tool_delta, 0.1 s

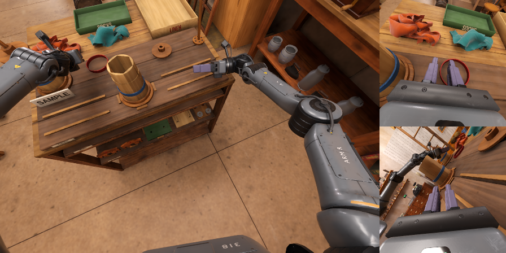R 27 510 473, -100 5 -8, -3 68 73, 17. L -523 503 540, -31 56 77, 93 0 38, 26. Base. Camera 1454, 0 93 36, 100 0 0

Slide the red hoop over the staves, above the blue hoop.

R500500500500500500500 L495501525500500500500
